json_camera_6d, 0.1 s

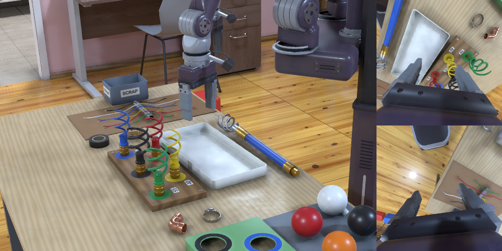R 78 -244 2126, 4 92 40, -47 37 -80, 94. L 28 -41 1604, 5 92 40, -65 33 -68, 83. Camera 803, -4 -92 -40
{"right": {"position": [0.078, -0.244, 2.126], "rotation": [0.880, 0.154, -0.450, -0.473, 0.370, -0.799], "gripper": 0.094}, "left": {"position": [0.028, -0.041, 1.604], "rotation": [0.755, 0.229, -0.614, -0.654, 0.329, -0.681], "gripper": 0.083}}

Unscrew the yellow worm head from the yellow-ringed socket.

{"right": {"position": [0.077, -0.244, 2.126], "rotation": [0.880, 0.154, -0.450, -0.473, 0.369, -0.800], "gripper": 0.094}, "left": {"position": [-0.022, -0.021, 1.602], "rotation": [0.440, 0.338, -0.832, -0.897, 0.214, -0.387], "gripper": 0.077}}
